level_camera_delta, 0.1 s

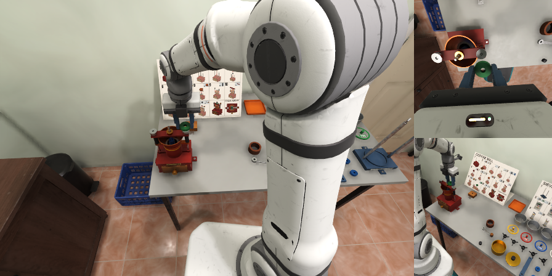R -76 476 446, 0 100 0, 100 0 6, 37. Base. Camera 731, 0 78 63, 100 0 0

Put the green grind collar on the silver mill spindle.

R455497513500500501490 B500500500
